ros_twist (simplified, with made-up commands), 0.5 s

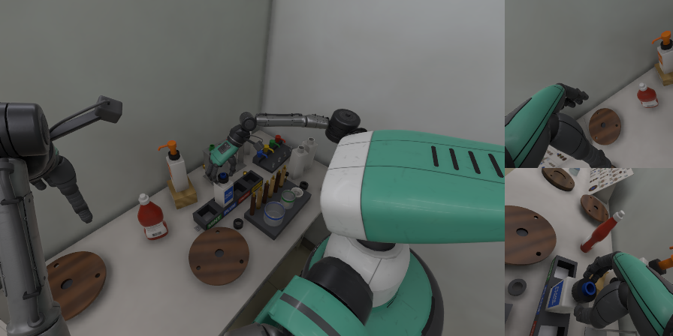R 542 -49 185, -1 -1 -100, 28 96 -1, 47, tips 16 16 124, 24 78 126, 6 78 125, -10 40 66, -21 39 59. L 481 352 472, 0 -1 -100, -100 0 0, 96, tips 15 12 123, 21 -106 124, 4 -106 125, -13 -107 122, -28 -104 102. Base. Camera 97 348 800, 45 -57 -69, -74 -67 7

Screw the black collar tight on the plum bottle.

right_twist: {linear: {x: 0.001, y: 0.001, z: 0.001}, angular: {x: 0.02, y: 0.00, z: 0.60}}
right_gripper: {position: 0.047}
right_thumb: {thumb_x: 0.000, thumb_y: 0.000, thumb_z: 0.000}
right_index: {index_x: 0.000, index_y: 0.000, index_z: 0.000}
right_middle: {middle_x: 0.000, middle_y: 0.000, middle_z: 0.000}
right_ring: {ring_x: 0.000, ring_y: 0.000, ring_z: 0.000}
right_little: {little_x: 0.000, little_y: 0.000, little_z: 0.000}
left_twist: {linear: {x: 0.000, y: 0.000, z: 0.000}, angular: {x: 0.00, y: 0.00, z: 0.00}}
left_gripper: {position: 0.096}
left_thumb: {thumb_x: 0.000, thumb_y: 0.000, thumb_z: 0.000}
left_index: {index_x: 0.000, index_y: 0.000, index_z: 0.000}
left_middle: {middle_x: 0.000, middle_y: 0.000, middle_z: 0.000}
left_ring: {ring_x: 0.000, ring_y: 0.000, ring_z: 0.000}
left_little: {little_x: 0.000, little_y: 0.000, little_z: 0.000}
cmd_vel: {linear: {x: 0.000, y: 0.000}, angular: {z: 0.000}}
